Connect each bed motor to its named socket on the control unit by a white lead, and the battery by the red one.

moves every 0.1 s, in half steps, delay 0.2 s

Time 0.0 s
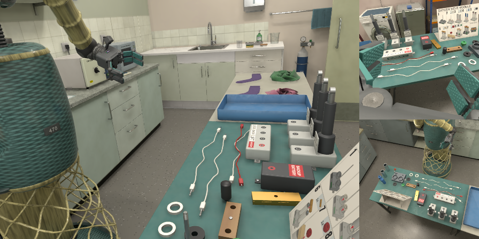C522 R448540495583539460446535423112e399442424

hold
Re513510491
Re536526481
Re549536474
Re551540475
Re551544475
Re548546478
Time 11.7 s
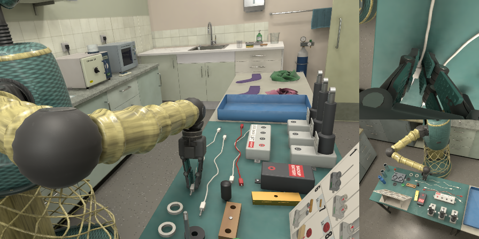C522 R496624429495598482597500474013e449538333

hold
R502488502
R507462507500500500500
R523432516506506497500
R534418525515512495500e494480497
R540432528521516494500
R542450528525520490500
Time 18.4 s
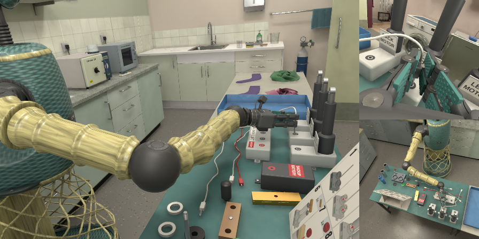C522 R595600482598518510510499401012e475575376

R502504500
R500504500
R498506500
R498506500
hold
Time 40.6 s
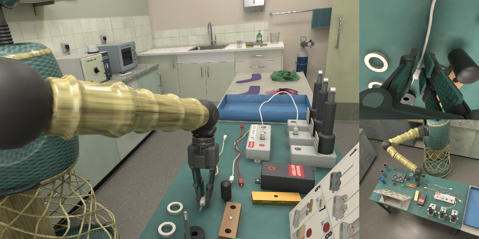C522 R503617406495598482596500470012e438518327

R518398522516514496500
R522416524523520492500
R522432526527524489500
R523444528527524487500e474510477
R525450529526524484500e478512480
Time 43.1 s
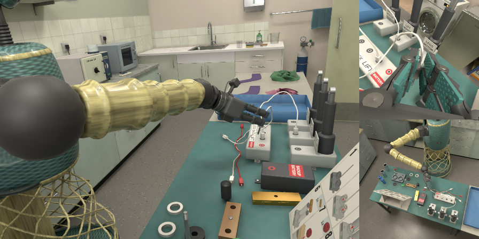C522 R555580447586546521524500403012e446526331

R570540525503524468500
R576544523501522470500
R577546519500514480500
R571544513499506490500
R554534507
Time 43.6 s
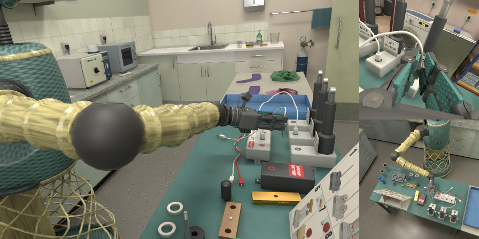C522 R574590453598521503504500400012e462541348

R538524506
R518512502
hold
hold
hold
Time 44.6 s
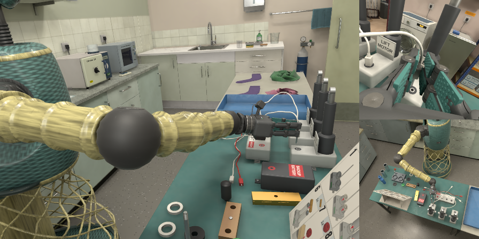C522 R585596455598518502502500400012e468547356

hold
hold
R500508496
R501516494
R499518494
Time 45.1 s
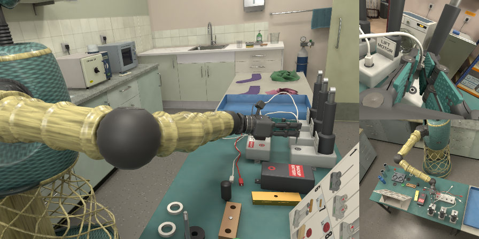C522 R585596455598518502502500400012e468547356

R499514494
R502510496
R504506500
R504506502
R502504500
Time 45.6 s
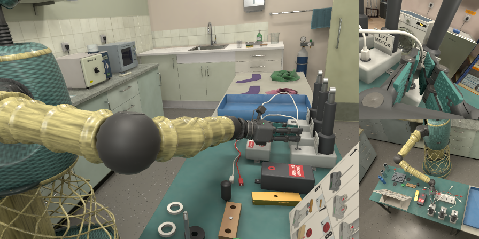C522 R586600453598518502502500400012e468549356

R502504500e498514498
R500506500e500510500
R500508500e500504500
R500506502
hold
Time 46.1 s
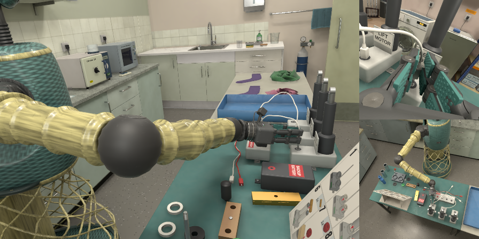C522 R586602453598518502502500400012e468551356

hold
R500512500
R500524500
R500532500
R500534500
R500538500500500504500
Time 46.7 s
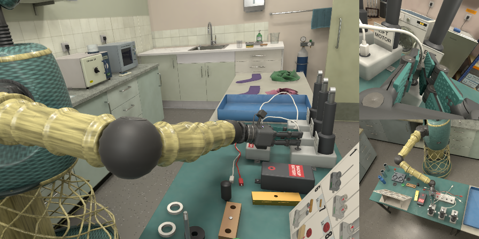C522 R586605453598518502502500400012e468553357

R502538500
R502538500499500506500
hold
hold
R502524500499500506500
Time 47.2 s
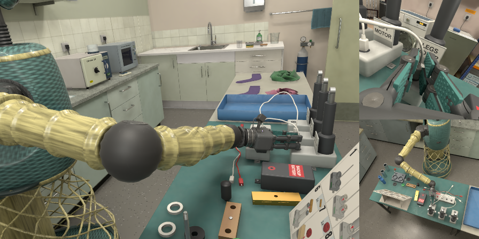C522 R586607453599517501501500400012e469555358

R502512500500500504500
R500504500
R500498500
hold
R500498502
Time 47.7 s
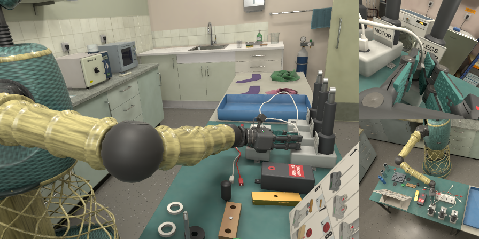C522 R586607453598518501501500400012e469554357

hold
hold
R500500502500500500512
hold
hold
hold
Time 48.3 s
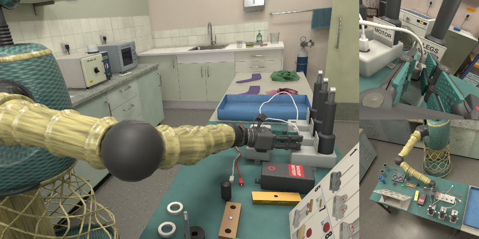C522 R586607453598518501501500400025e469554357

hold
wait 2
R478492502
R453484506
R432476518499504508500
R423474529500508518500
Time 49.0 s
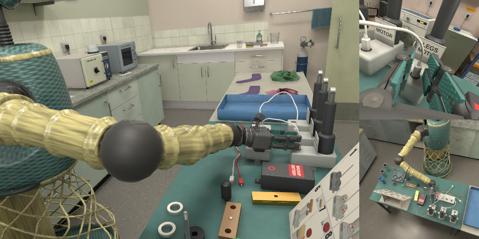C522 R583606453598518501501500400025e468554357

R430478536502512524500
R440484535501516530503
R450488537501516534500
R454486542503516534504
R454488544505518535500
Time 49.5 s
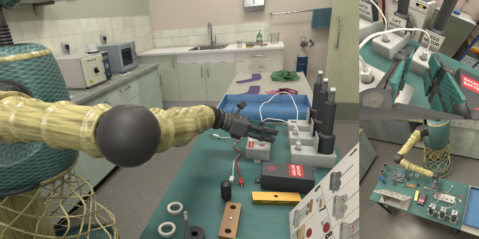C522 R565601461592537493492500400028e468546357

R455490546505518533504
R457492548507516533500
R457492550507516533505e523496550
R459494552509516533500
R461498553509516533504
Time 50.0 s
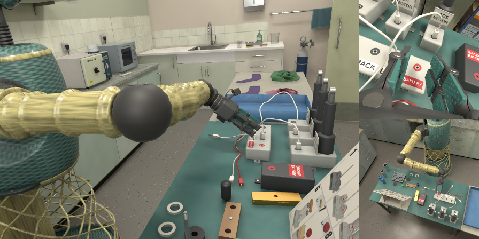C522 R553598472575564483477500403040e474540368

R465498551509516533500
R465498553511516531505
R467500553513516531500
R469502551513516529503
R471504552513516529500
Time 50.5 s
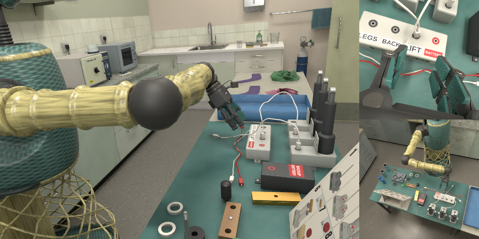C522 R543598486550584480463500407051e479540381

R471506550515516530500
R474508546515516530500
R476510544515516528500e511534529
R480512542518516526500
R480516542519516528500
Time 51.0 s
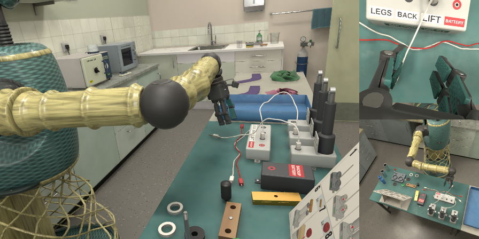C522 R535599499522597487449500414054e483544392

R482516537520516526500
R485522533520514524500
R487530531518512522500
R487538529514510517500
R492538519507506509500
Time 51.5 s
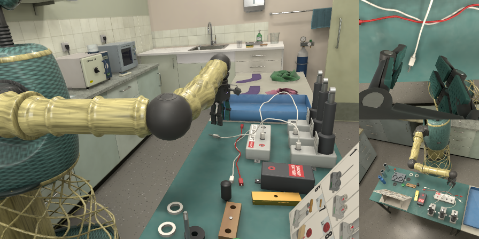C522 R530604509497600503437500422054e484554397

R495532510
R498518504
R500506500
hold
hold
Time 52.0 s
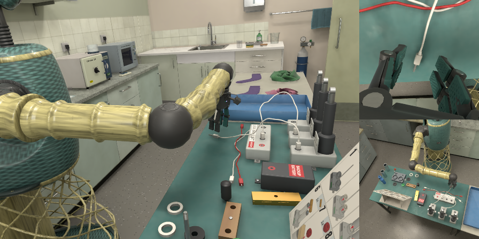C522 R528612513491599507434499425054e484561399

R500520500500500500471e496518498
R500540498502502500500
R498550498
R498546498
R500534502
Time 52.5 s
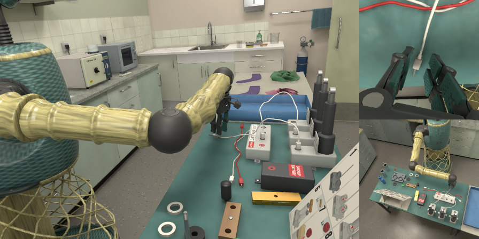C522 R529617513491599508434500425024e483564399

R500524500
R500514500
hold
R500508500
R500508500500500500490
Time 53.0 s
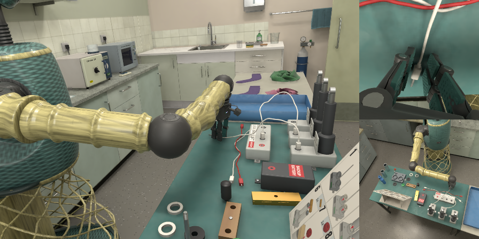C522 R528624513491599508434500425025e483568399

R500508500500500500490
R500508500500500502490
R500506500500500502486
hold
hold
hold
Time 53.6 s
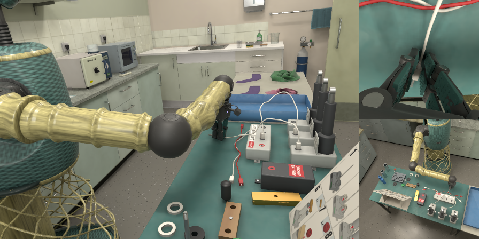C522 R529624513491599508434500425013e483568399

hold
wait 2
R500482500
R502456498500500500500
R510432497493494491500e506458505
R515426495486488483500e509446515
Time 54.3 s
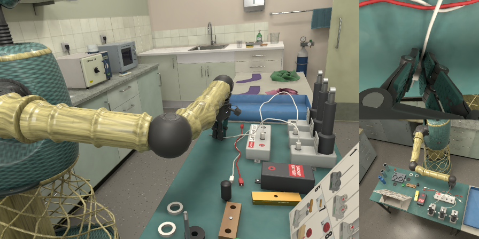C522 R529623513491599508434500425012e483567399

R516440498480484478500e508446521
R518456496480484474500e506446517
R520466496481482472500
R520466496481482472500
R522468496483482472500
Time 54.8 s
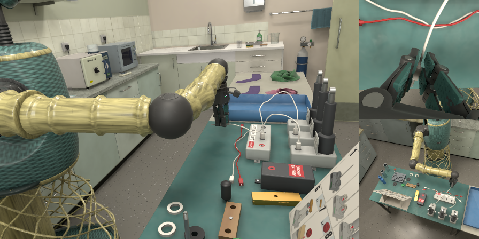C522 R532607511506600496442500419012e485554402

R522474496483484472500
R525476494485484470500
R527478494485482468500
R527480494487482469500
R528482497487482469500e498482496
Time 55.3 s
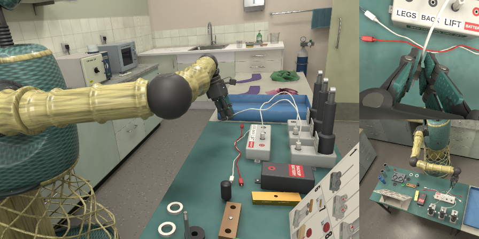C522 R539599510534592483456500410012e485542404

R528484497489482469500
R529488495491484469500
R529490495491484469500
R530488497491482469500
R530492499493482467500
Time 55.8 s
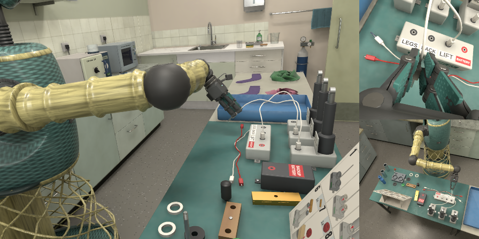C522 R547595509562576482472500404012e484536403

R530494497495482467500
R530498497495482467500
R530498497495484467500
R530500499497482466500
R530502499499482466500
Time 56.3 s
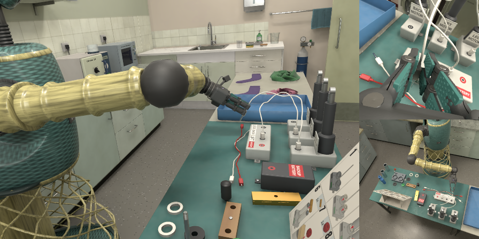C522 R555593508584553490488500401012e483534399

R530504499499482468500
R530506501499482468500
R534510501501484470500
R536514499502488474500
R534516499502492484500
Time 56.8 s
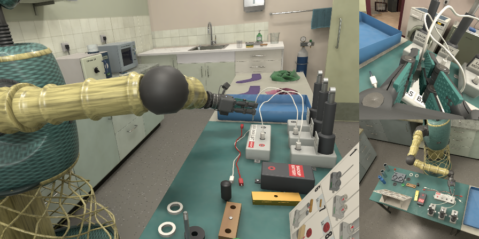C522 R564594508597524504504500400012e483538395

R528518501
R516508502
hold
hold
hold
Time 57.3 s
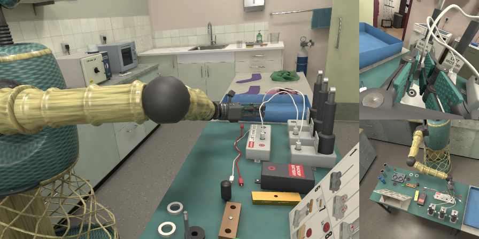C522 R572598508599512510511500401012e483543396

hold
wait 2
R500508498500500504500
R501516494499500508500
R503518494499500508500
R502514496499500506500
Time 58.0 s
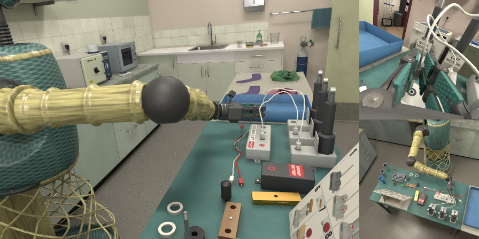C522 R572599508598514510510500401012e483543396

R502510498
R504506498
R504506500
R504506500
R502506500
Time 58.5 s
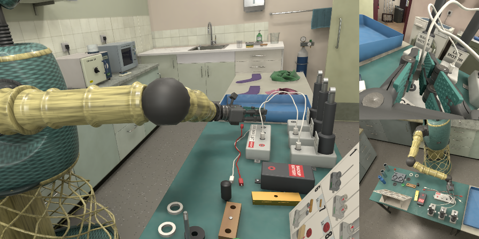C522 R573602507598518510510500401012e483544395

R498506500
R498506502
R498506502
hold
hold
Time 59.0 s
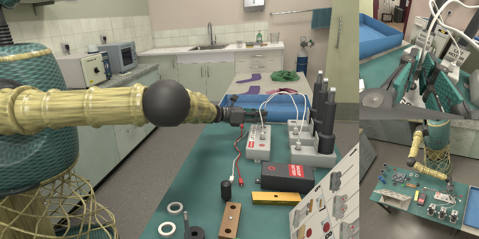C522 R573604507598517510510500401012e484545395

hold
R500512502
R500524500
R500530500
R500534502500500504500
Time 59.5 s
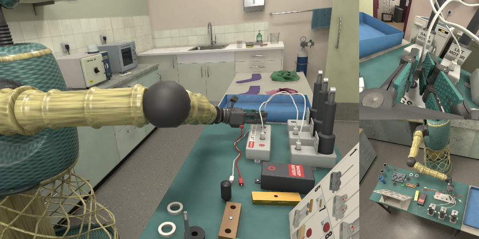C522 R573605507598517510510500401012e484546396

R502540502
R502546502499498508500
hold
R502536502
hold
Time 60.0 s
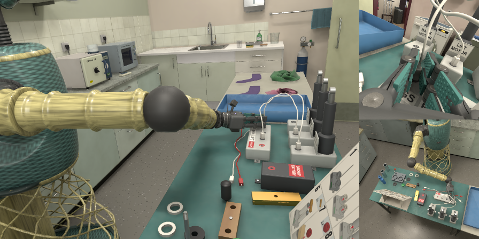C522 R573609507598516510510500401012e484550397

hold
R502524502499500508500
R502512502499500506500
R502504502
R502498502
hold
R500496502
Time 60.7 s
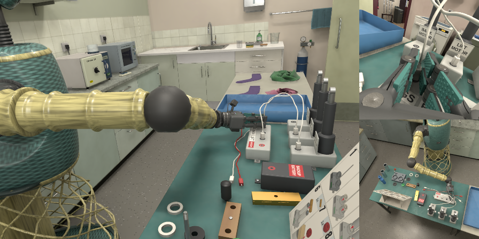C522 R573609507598516510510500401012e484549396

hold
hold
R500498502500500502512
R500500502500500500500
hold
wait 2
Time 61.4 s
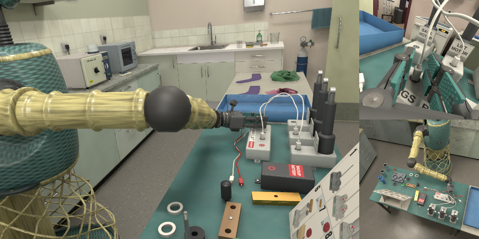C522 R573609507598516510510501401024e484549396

hold
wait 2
R476492494
R453484488500500502500
R436476474499496510500
R433474462498494520500
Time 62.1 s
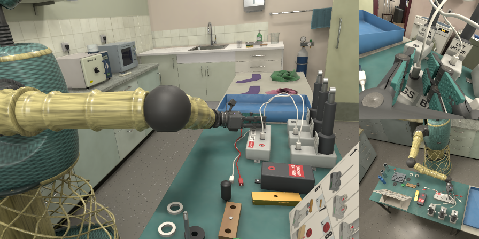C522 R570608506598517510510500401025e484549395

R446478459497492530500
R459486462495488534500
R469488465493488535500
R472488461493488535505
R472488459493486535500
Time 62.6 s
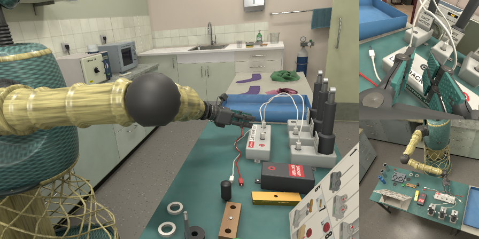C522 R555603496591539517518500402025e478537379

R472490457493486535505
R474490453491486535500
R474490451489484535504
R475490449489482535500
R477492448489482533504
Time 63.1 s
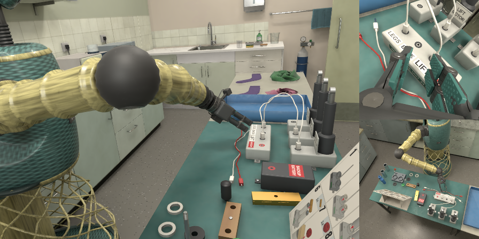C522 R548600484572566522530500405037e470522366

R479492448489480531500
R481494446487480531504
R483496444485478529500
R483496446485476527504
R485496446485474527500
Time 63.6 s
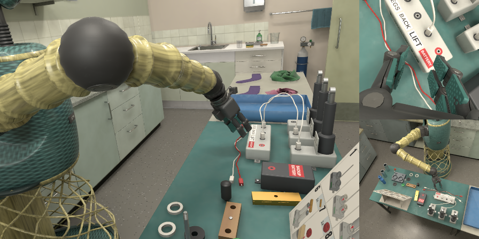C522 R542599470546586524547500412046e461510357

R485498448484474525504
R487502449484474521500
R489502449484472521500
R491504449482470518500
R492506453482470516500
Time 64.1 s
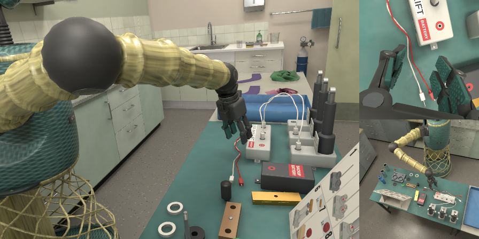C522 R538598455521596519566500425054e458510351

R492508455482470516500
R492508457481470514500
R494512461481468512500e507506507
R495512465481468510500
R495514467481468508500
